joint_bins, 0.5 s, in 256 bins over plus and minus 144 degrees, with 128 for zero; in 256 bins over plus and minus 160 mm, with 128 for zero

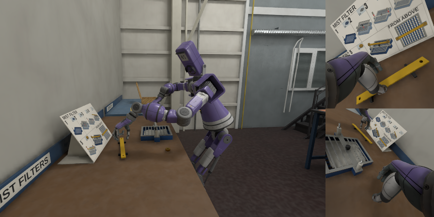R joints 99 78 -83 138 61 -56 37, 402 -192 137, 0 0 -100, 86 50 0, 46, tips 15 16 125, 24 77 126, 6 77 126, -10 40 66. L joints 74 39 -39 77 36 -70 32, 650 306 75, 0 -1 -100, -98 -19 0, 46, tips 15 -17 125, 24 -77 126, 6 -77 125, -10 -40 66. Torso joints 446. Base. Camera 482 1318 465, -9 -98 -19, -100 9 0

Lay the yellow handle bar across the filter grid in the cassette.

128 128 128 128 128 128 127 123 128 128 128 128 128 128 128 128 128 128 128 128 128 128 128 127 128 128 128 122 128 128 128 128 128 128 128 128 128 128 128 128 128 128 128 128
